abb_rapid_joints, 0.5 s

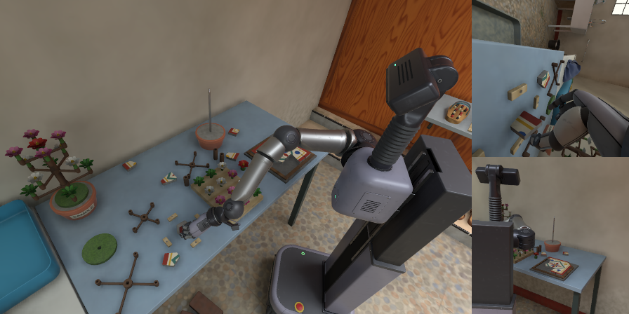R joints 104 -16 48 68 45 37 -136, 599 203 65, 69 -28 -67, 38 92 0, 34, tips 12 7 104, 13 72 105, 5 36 62, -8 33 55. Torso joints 726. Base. Camera 354 611 867, 15 -70 -69, -96 -26 5
MoveAbsJ [104.0,-16.0,47.6,67.9,45.2,36.8,-136.1], vmax, fine, tool0;
g_MoveTo 34.5;
Set_thumb [12.5,6.9,104.5];
Set_index [12.6,71.5,105.5];
Set_middle [5.1,36.5,62.1];
Set_ring [-8.2,33.5,55.0];
Set_torso [726.1];
Set_base [0.0,0.0,0.0];

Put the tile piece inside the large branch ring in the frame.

MoveAbsJ [96.6,-17.3,43.2,58.2,40.8,32.3,-135.8], vmax, fine, tool0;
Set_thumb [12.5,6.6,104.5];
Set_index [12.4,72.3,105.5];
Set_middle [5.2,36.5,62.2];
Set_ring [-8.7,33.5,54.5];
Set_base [0.1,0.1,0.0];
